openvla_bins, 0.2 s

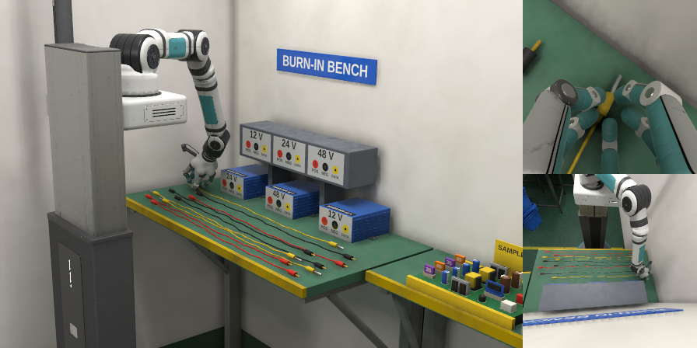R -254 26 2729, -40 61 69, 90 11 43, 26, tips 0 -21 146, 20 -7 146, 12 17 146, -12 17 146, -20 -7 146. Base. Camera 752, 1 -97 -25

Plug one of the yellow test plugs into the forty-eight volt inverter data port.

127 134 130 128 128 128 42 128 128 128 128 128 128 128 128 128 128 128 128 128 128 128 128 128 128
